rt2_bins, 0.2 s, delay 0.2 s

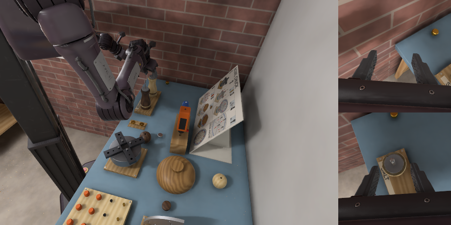R 426 129 168, 41 28 -87, 56 -83 0, 52. L 393 341 157, 73 16 -67, 22 -98 0, 59. Base. Camera 88 -668 680, 38 63 -67, 89 -45 8

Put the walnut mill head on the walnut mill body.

0 110 99 129 124 134 128 92 128 128 128 128 128 128 119 128 128 128
